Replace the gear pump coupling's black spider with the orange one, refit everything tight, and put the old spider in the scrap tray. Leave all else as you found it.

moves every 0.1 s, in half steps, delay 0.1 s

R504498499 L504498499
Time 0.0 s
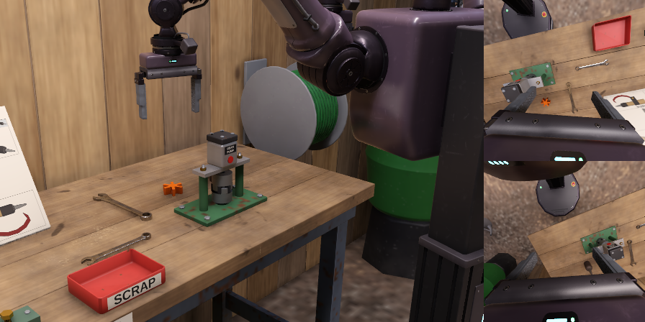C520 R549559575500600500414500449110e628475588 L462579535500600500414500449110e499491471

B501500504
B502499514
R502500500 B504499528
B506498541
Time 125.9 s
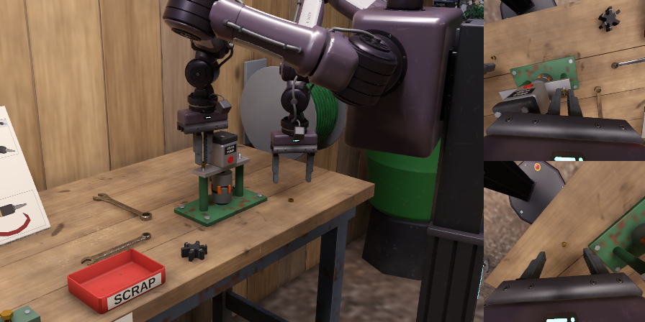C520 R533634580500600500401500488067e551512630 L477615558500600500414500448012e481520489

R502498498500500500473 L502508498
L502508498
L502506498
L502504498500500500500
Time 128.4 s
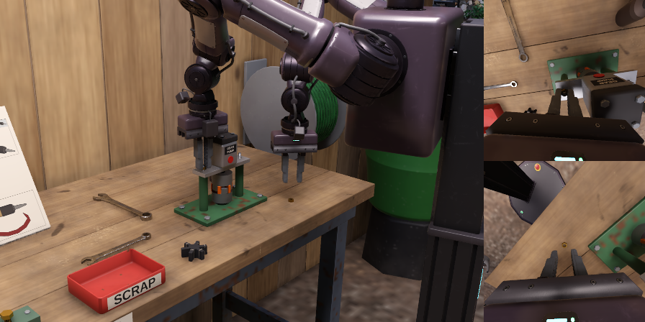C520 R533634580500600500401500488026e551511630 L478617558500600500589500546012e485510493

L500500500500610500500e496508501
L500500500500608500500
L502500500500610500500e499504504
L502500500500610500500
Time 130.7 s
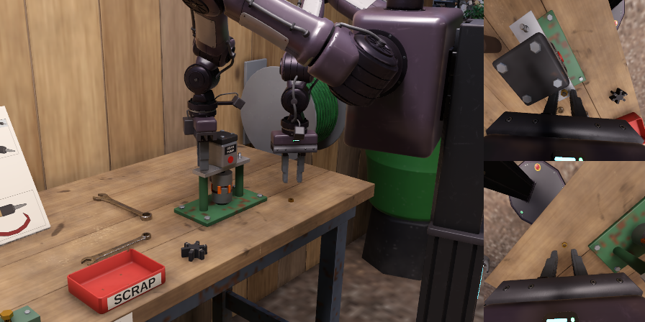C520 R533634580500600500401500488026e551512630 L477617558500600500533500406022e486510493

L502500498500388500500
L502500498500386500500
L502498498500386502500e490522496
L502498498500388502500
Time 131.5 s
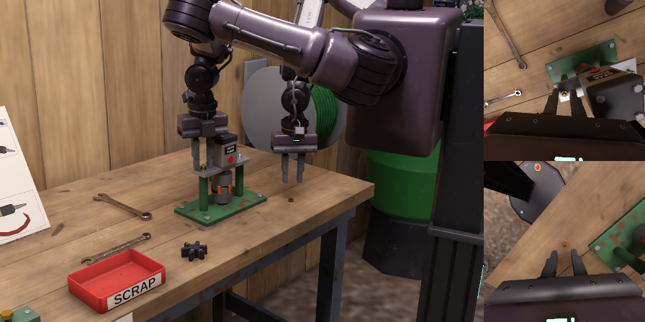C520 R533634580500600500401500488026e551512630 L477617558500600500587500548022e480522489

L502498500500388502500e500500502
L502498498500388500500e499504504
L502498500500386500500e501498506
L502500500500386500500
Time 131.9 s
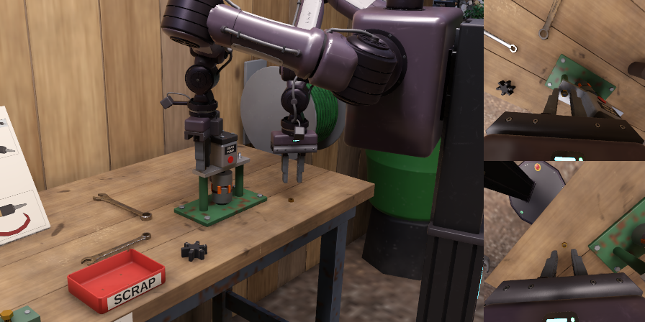C520 R533634580500600500401500488026e551512630 L477617558500600500519500598022e480523488

L502498498500386500500e501498504
L502498498500388500500
L502498500500388502500e501498506
L502500498500386500500e501496506
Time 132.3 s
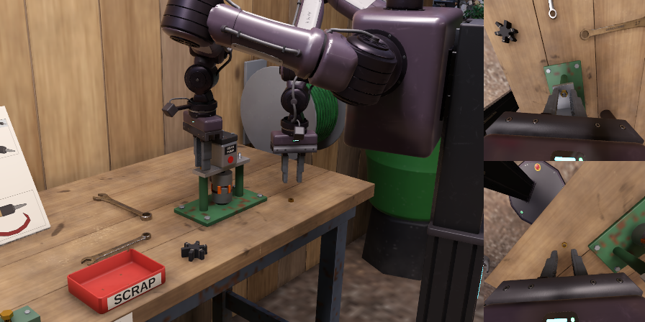C520 R533634580500600500401500488026e551512630 L477617558500600500437500578022e480523488

L502498500500386500500e499502504
L502500498500388500500e499502504
L502500498500388500500e498506502
L502498500500386500500e501498506
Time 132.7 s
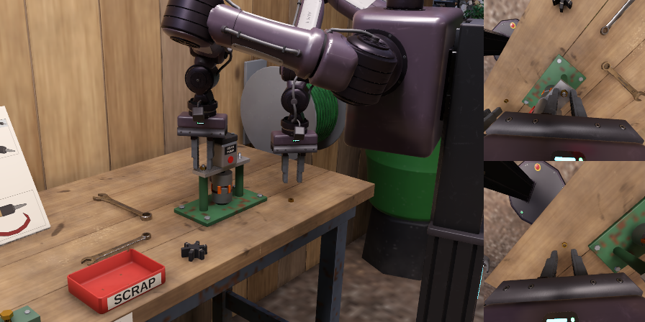C520 R533634580500600500401500488026e551512630 L477618558500600500400500502022e480523489

L502498500500394500500
L502496500502436500500e498506498
L502500498500478500500
hold
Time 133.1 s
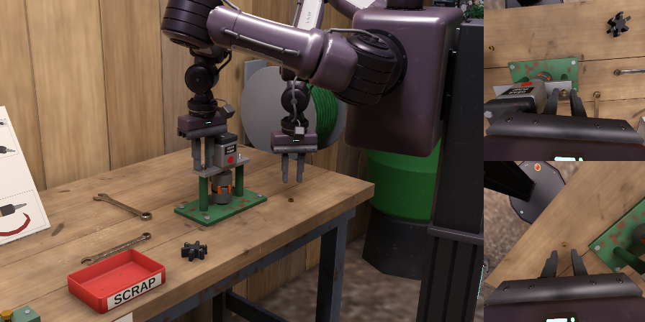C520 R533634580500600500401500488026e551512630 L477617558500600500423500436022e480523488

hold
L504498501500502500478
hold
L502498498
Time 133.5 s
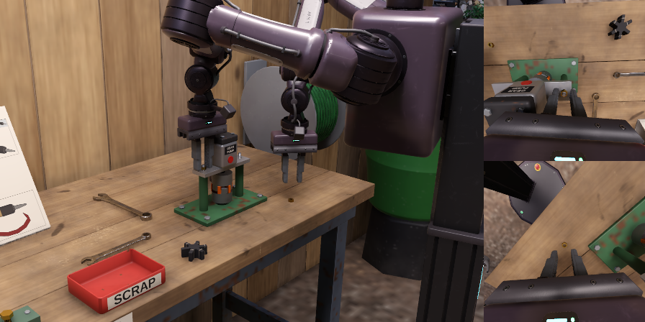C520 R533634580500600500401500488026e551512630 L477618558500600500424500435022e480523489

hold
hold
hold
hold
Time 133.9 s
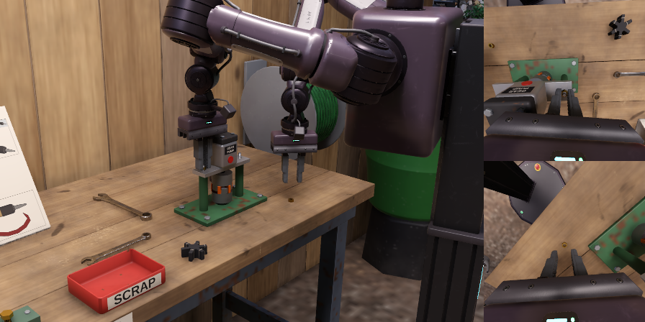C520 R533634580500600500401500488026e551512630 L478617558500600500424500435012e480523489

hold
L502498498502548500500
L502498498500598500500e507480507
L502498498500614502500
L502498498500616500500e509476510
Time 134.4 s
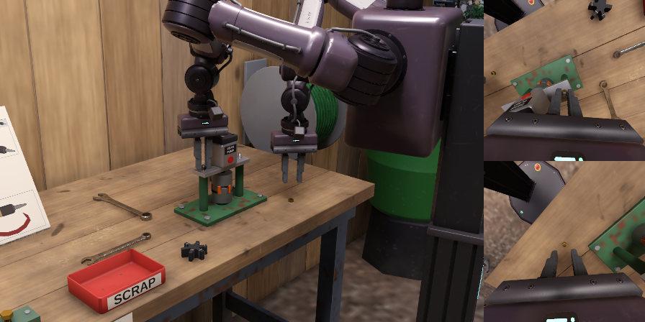C520 R533634580500600500401500488026e551512630 L478617558500600500402500478012e481521489

L502498498500616500500
L502498498500614502500e512474514
L500498498500614502500
L500498498500616500500e514474516
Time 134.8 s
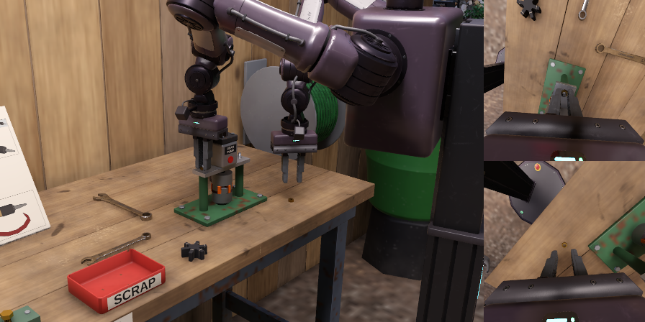C520 R533634580500600500401500488026e551512630 L478617558500600500421500562012e483515491

L500498498500616500500e510482514
L500498498500616502500e503496509
L500498498500616502500
L500498498500616500500e501498506
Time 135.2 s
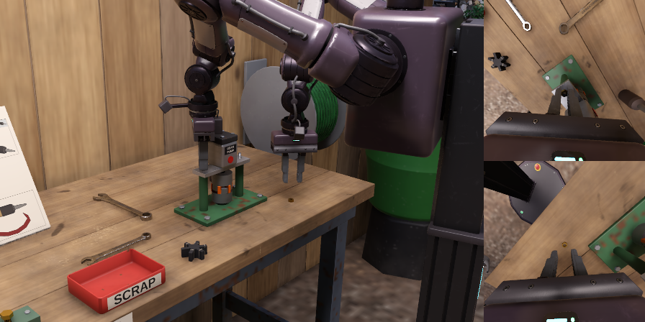C520 R533634580500600500401500488026e551512630 L478618558500600500499500600012e485512492

L500498498500616500500e496508501
L500498498500614500500
L500498498500614500500e499504504
L500498498500616500500
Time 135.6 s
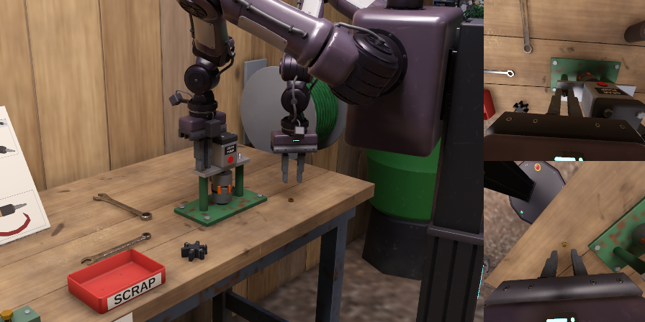C520 R533634580500600500401500488026e551511630 L478618558500600500577500564012e485511493

L500498498500616500500e499502504
L500498498500616500500e499504506
L502498498500616500500e499504504
L502498498500616500500e498506502
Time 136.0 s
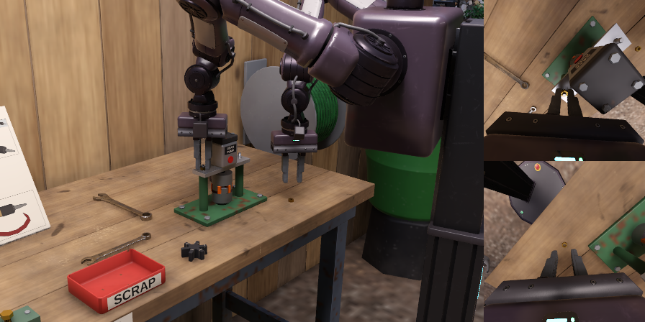C520 R533634580500600500401500488026e551512630 L478618558500600500598500480012e485511493

L502498498500616500500
L502498498500616500500e497504504
L502500498500616500500
L500498498500608500500
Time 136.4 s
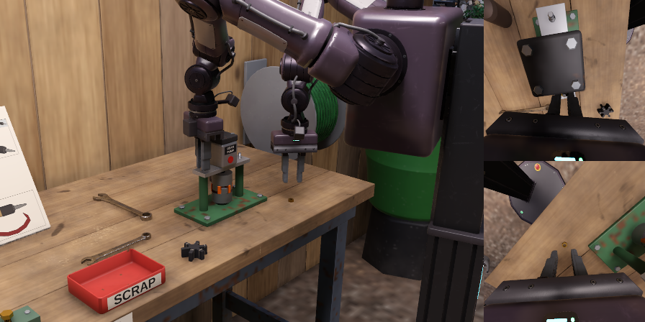C520 R533634580500600500401500488026e551511630 L478618558500600500546500411012e485511493

L500498498500566500500
hold
hold
L502498498500500500500
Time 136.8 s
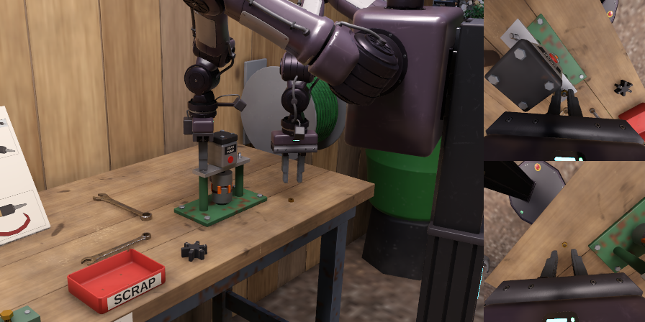C520 R533634580500600500401500488026e551511630 L478618558500600500507500400012e486509494

L502498498500500500510
hold
hold
hold
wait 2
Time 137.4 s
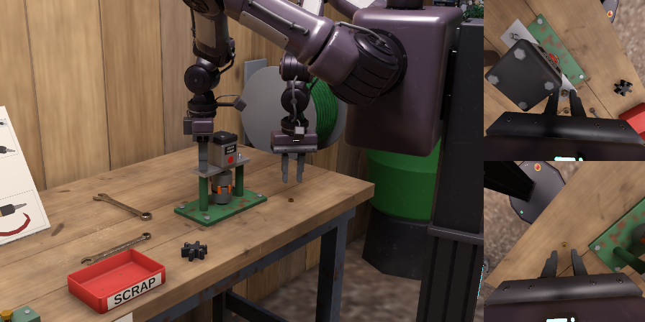C520 R533634580500600500401500488026e551511630 L477618558500600500507500400022e486509494

hold
L502500500
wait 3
L502498498500452500500
L502498498500404500500
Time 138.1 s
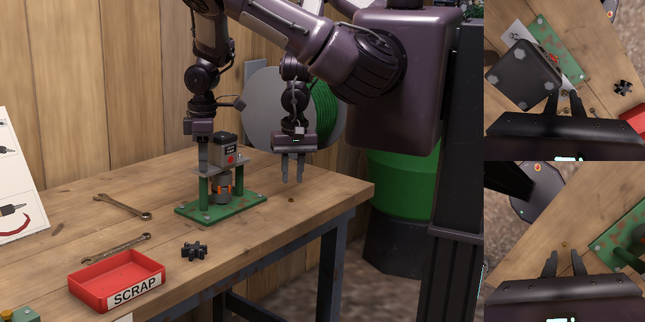C520 R533634580500600500401500488026e551511630 L478618558500600500513500401022e486509494

L502500498500388500500
L500500500500386502500
L500498500500386500500
L502498498500386500500
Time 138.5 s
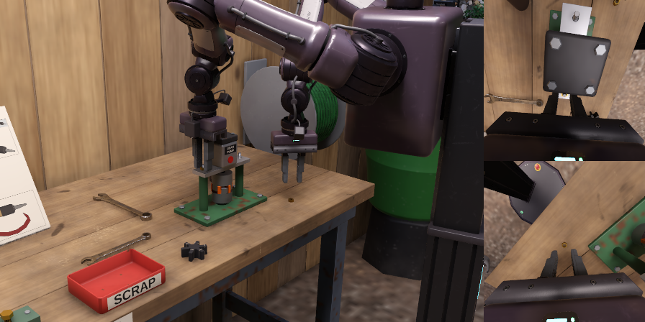C520 R533634580500600500401500488026e551511630 L477618558500600500583500445022e483515491

L504500499500388500500e492522497
L502500498500388502500
L502498498500386502500
L502498500502386500500
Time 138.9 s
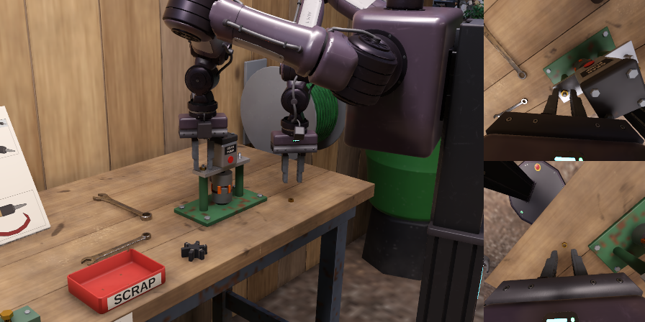C520 R533634580500600500401500488026e551512630 L477618558500600500596500528022e481520490

L502498500502388500500e498508502
L502498498500388500500e501498506
L502498500500388500500e501500508
L502500498500386500500e501498506
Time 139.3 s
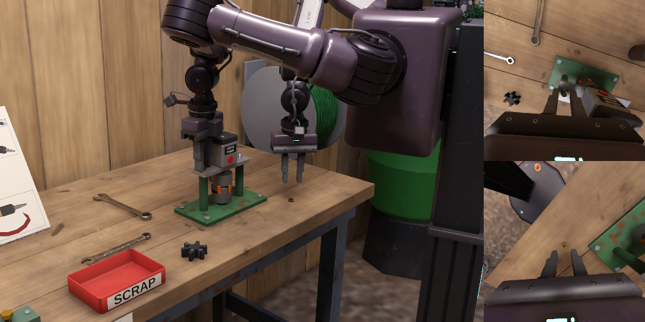C520 R533634580500600500401500488026e551512630 L477618558500600500540500591022e480523489

L502498498500386500500
L502498498500388500500e499504504
L502500500500386500500e499502504
L502498500500386500500e499500504
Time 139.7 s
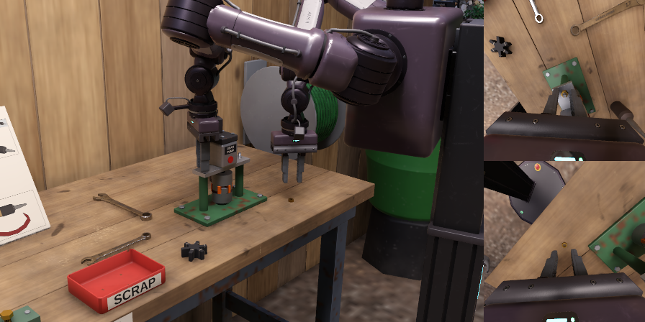C520 R533634580500600500401500488026e551512630 L477618558500600500456500590022e480523488

L502498498500386500500e500500502
L502498500500388500500e499502504
L502500500500388500500e501500506
L502500500500386500500
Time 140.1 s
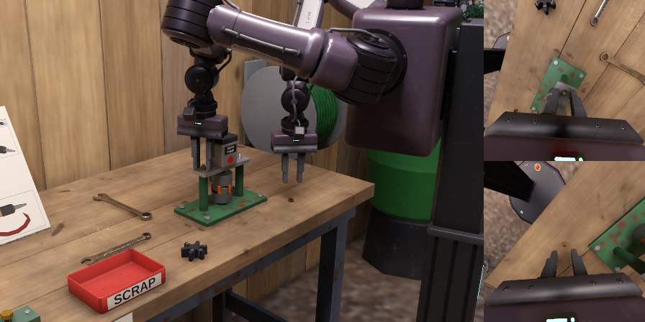C520 R533634580500600500401500488026e551511630 L477618558500600500403500524022e480523489

L502498498500386500500e501500506
L502498498500396500500
L502498498500436502500
L502500498500478500500e500500502
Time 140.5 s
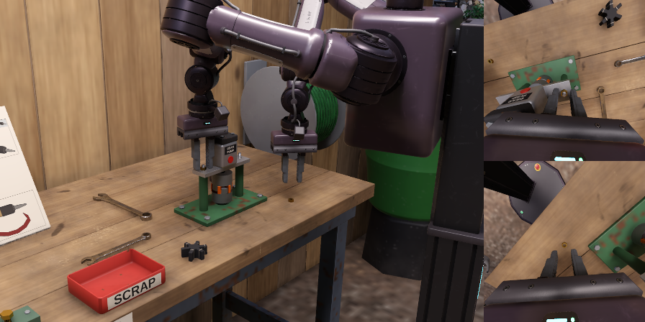C520 R533634580500600500401500488026e551512630 L477618558500600500415500447022e480523489

L502498500500496500500
hold
hold
L502498498500502500478
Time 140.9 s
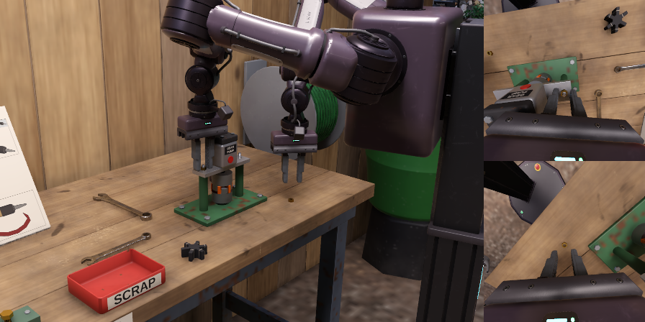C520 R533634580500600500401500488026e551512630 L477618558500600500418500443022e480523489

hold
hold
hold
hold
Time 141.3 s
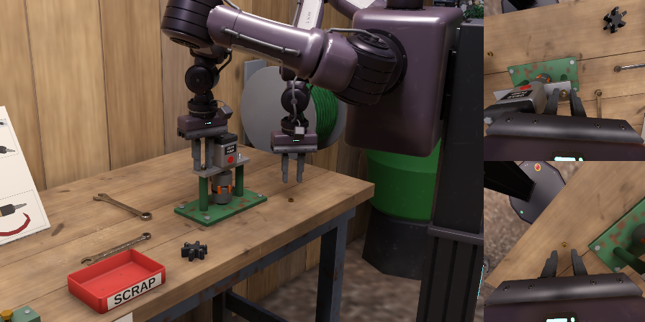C520 R533634580500600500401500488026e551512630 L477618558500600500417500444014e480523489

hold
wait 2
L502500500500548500500
L502500500500596500500
L502500500500612500500e508478511
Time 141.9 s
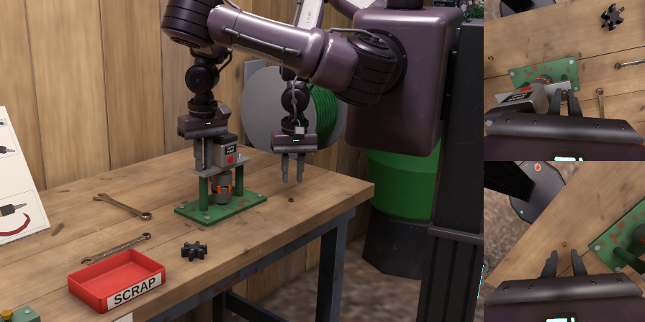C520 R533634580500600500401500488026e551512630 L478618558500600500410500457012e480523489

L502500498500612500500
L502500498500612500500e510476512
L502500498500614500500
L502500498500614500500
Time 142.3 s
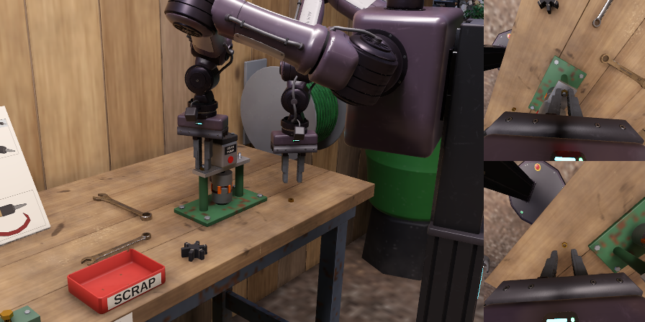C520 R533634580500600500401500488026e551512630 L478618558500600500409500541012e482517490

L502500498500612500500e512474514
L502500498500612500500
L502500498500614500500e503494505
L502500498500614500500
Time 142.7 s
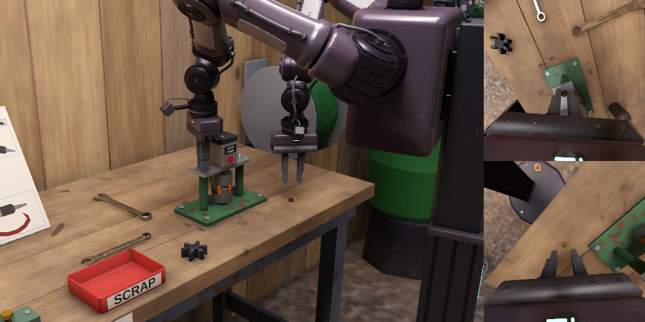C520 R533634580500600500401500488026e551511630 L478618558500600500472500596012e485512493

L502500498500612500500e499504506
L502500498500612500500e497506504
L502500498500614500500e499504504
L502500498500614500500e499502504
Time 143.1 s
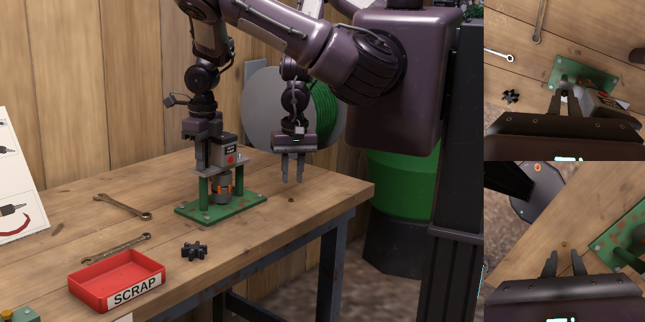C520 R533634580500600500401500488026e551512630 L478618558500600500556500583012e485511493

L502500498500614500500e499500504
L502500498500612500500e497504504
L500500498500612500500
L500500498500612500500e499504504
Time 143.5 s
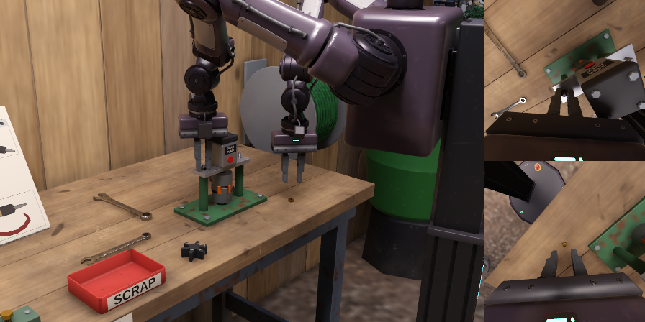C520 R533634580500600500401500488026e551511630 L478618558500600500599500510012e485511493

L500500498500614500500
L500500498500614500500e497506504
L500500498500614500500
L500500498500612500500
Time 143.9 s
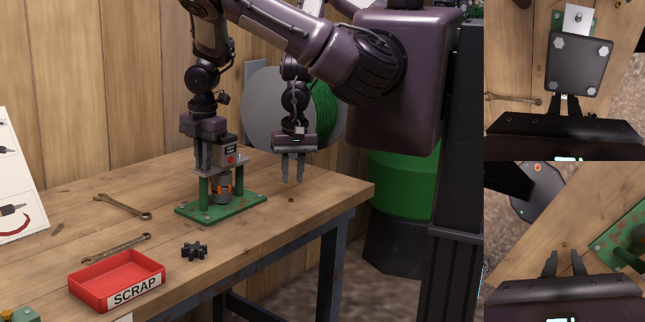C520 R534634580500600500401500488026e551511630 L478618558500600500572500430012e485511493

L500500498500604500500
L500500498500566502500
hold
hold
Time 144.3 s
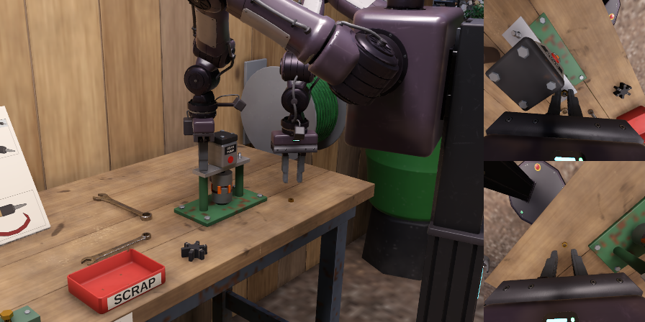C520 R534634580500600500401500488026e551512630 L478618558500600500509500400012e487507495

L500500498500500500500
hold
hold
L500500498500498500510
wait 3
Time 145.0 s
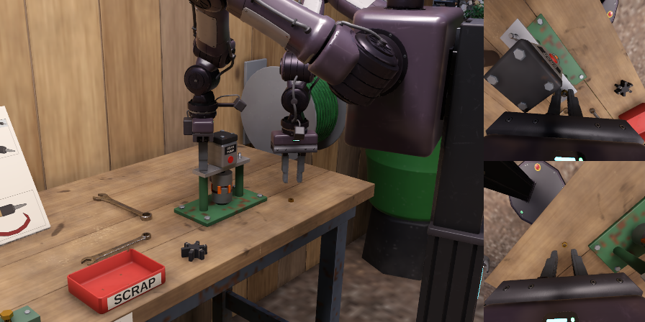C520 R533634580500600500401500488026e551512630 L478618558500600500508500400014e487507495

hold
hold
hold
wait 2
L502498500500454500500
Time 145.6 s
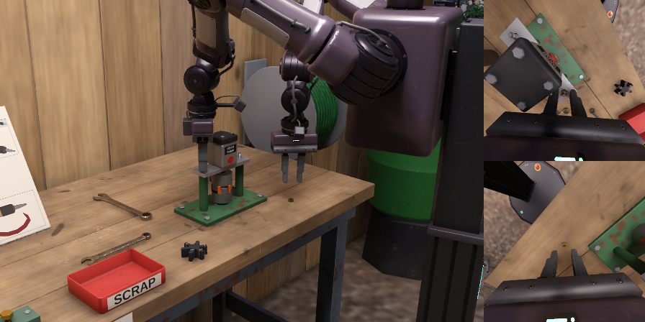C520 R533634580500600500401500488026e551511630 L477618558500600500508500400022e487507495

L502498500500408500500
L502500498500392500500
L502500498500392500500
L502498500500392502500
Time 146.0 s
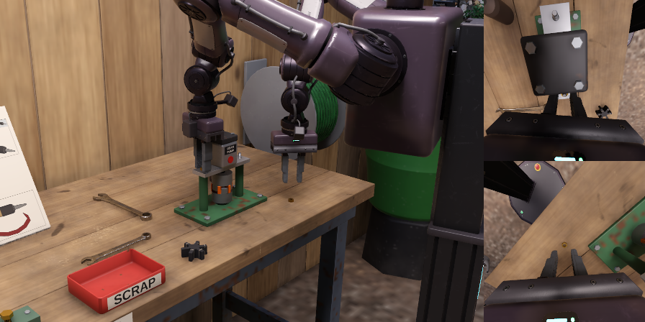C520 R533634580500600500401500488026e551511630 L477618558500600500568500426022e485512493

L502498500500392502500
L502498498500392500500e491522494
L502500498500392500500
L502500500500392500500
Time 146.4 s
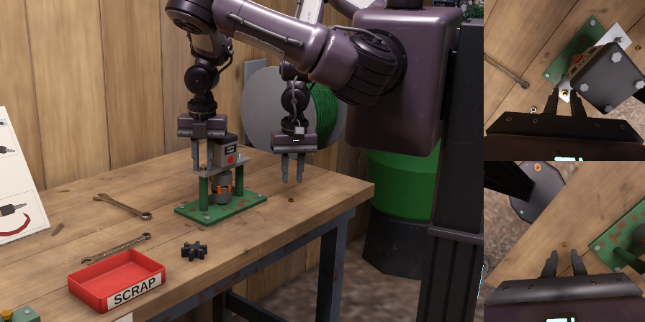C520 R533634580500600500401500488026e551512630 L477618558500600500600500501022e482517490

L502498498500390500500
L502498498500392502500
L502500500500392502500e494518499
L502500500500390500500e500500502
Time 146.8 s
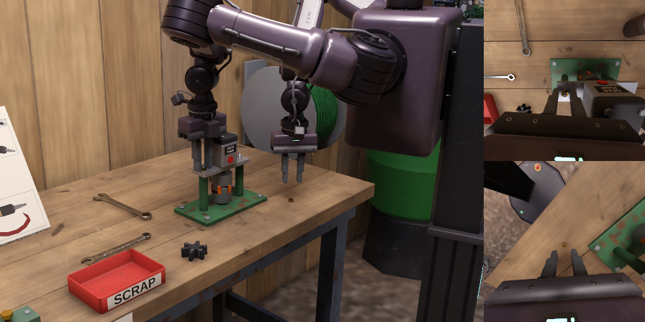C520 R533634580500600500401500488026e551512630 L477618558500600500566500575022e480523489

L502498500502392500500
L504498499500392500500e501498504
L502498498500392500500e503494509
L502498500500392502500
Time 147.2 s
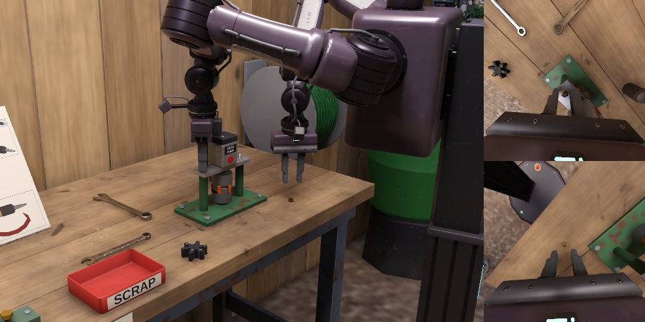C520 R533634580500600500401500488026e551512630 L477618558500600500489500599022e480523489

L502500498500390500500e499502504
L502500498500390500500
L502498500500400500500e499502504
L502498500500438500500
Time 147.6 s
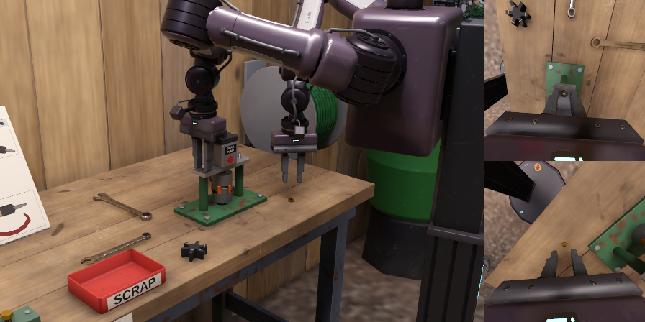C520 R533634580500600500401500488026e551511630 L478618558500600500419500559022e480524489

hold
hold
hold
L502500498500500500478
hold
